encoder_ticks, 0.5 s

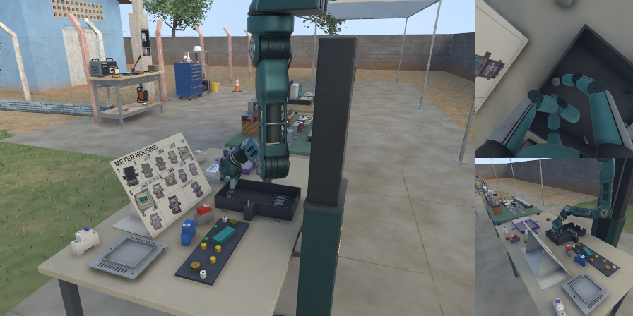R joints 57 -16 108 44 -61 100, 307 -209 52, 21 -22 -95, -97 -13 -18, 37, tips 0 29 106, 22 13 153, -23 13 152. Torso joints 841. Base. Camera -185 959 646, 34 -88 -34, -93 -36 0
2695,1863,3273,2554,1354,3184,37,0,29,106,22,13,153,-23,13,152,841,0,0,2048

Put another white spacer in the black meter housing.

2622,1838,3333,2457,1191,2748,37,0,29,106,22,13,153,-22,12,152,841,0,0,2048
